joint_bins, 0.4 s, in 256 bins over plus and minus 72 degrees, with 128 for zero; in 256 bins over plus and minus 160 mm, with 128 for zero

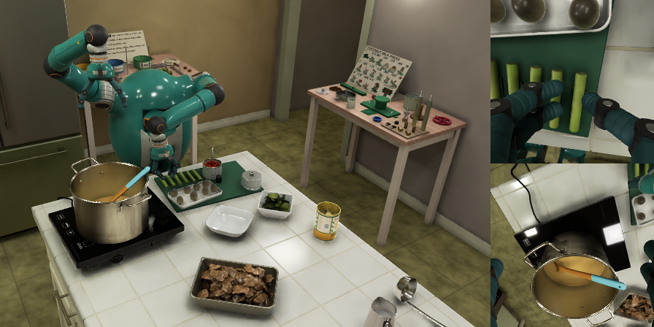R joints 141 72 -92 71 117 -116 -49, 442 -309 422, 11 -3 -99, 18 98 -1, 126, tips 0 -75 146, 12 74 147, -12 74 147. L joints 116 17 -91 73 -71 86 -9, 430 -81 70, -1 15 -99, 7 -99 -15, 17, tips 0 18 145, 12 -16 147, -12 -16 147. Torso joints 479. Base. Camera 2062 -615 1115, -76 42 -50, 45 89 6

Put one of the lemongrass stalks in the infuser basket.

128 128 128 128 128 128 128 255 128 128 128 128 128 128 128 128 128 127 126 128 126 127 128 124 35 128 128 128 128 128 128 128 128 128 128 128 128 128
